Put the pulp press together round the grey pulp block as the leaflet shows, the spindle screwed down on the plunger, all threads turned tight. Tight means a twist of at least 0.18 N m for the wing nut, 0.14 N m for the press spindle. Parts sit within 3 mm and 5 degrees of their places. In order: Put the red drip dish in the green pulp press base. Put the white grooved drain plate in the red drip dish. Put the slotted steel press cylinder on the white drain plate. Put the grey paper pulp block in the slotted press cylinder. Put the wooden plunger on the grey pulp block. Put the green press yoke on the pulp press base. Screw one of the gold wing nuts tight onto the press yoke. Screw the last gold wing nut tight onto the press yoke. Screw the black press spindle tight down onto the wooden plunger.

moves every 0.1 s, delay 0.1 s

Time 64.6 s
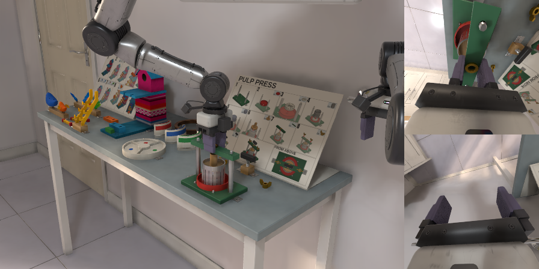C520 R608577451503600498438504578094e582542375 L513605509500600500572500569028e439524519

hold
hold
L500500500500500500514
hold
hold
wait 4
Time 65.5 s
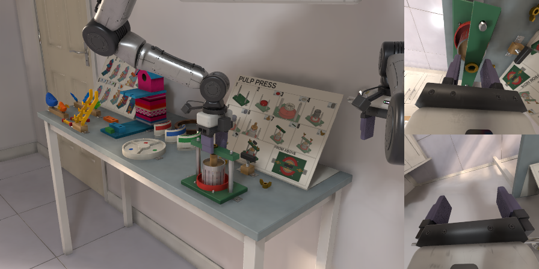C520 R608577451503600498438504578094e582542375 L513605509500600500572500569042e440524519

hold
L500494501
L500488500500499500500
L500480500500493500500
L502476500500486500500
L508481501500483500500
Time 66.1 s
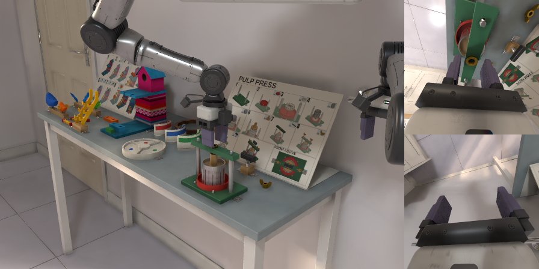C520 R608577451503600498438504578094e582542375 L513599509500600500567500574042e438522520

L517491500500481500511
L527500500500475500500
L533505500500468500500
L541510501500464500500
L548514501500461500500
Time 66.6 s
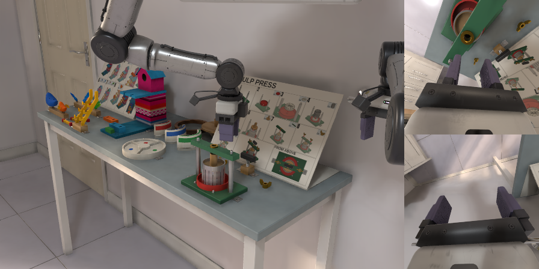C520 R607577451503600498438504578094e582542375 L525596510500600500526500596042e444529518

L550519501500459500500
L547523501500458500500
L537531501500457500500e539525475
L528539500501457500500
L515541500501462500500
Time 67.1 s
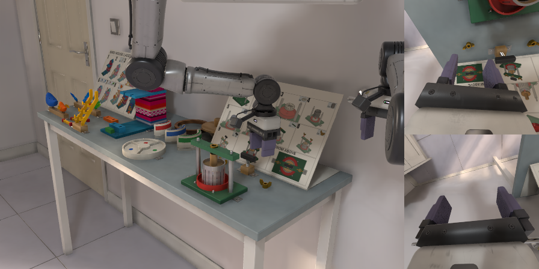C520 R608577451504600498438504578094e582542375 L548609511499600499452500588053e467544507

L506537499500470499500
L500528500501479499500
L499517500501487500500
L500508501
L500503501500499500500
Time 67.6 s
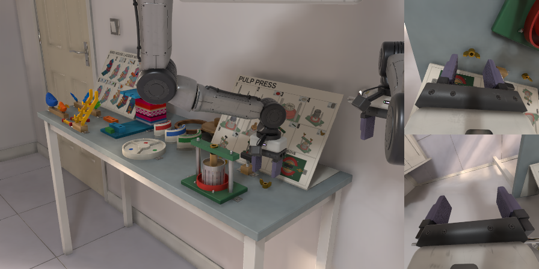C520 R608577451503600498438504578094e582542375 L551624510500600500420500560053e475551496

hold
hold
L500504500
L500510500
L500517500
L499520500
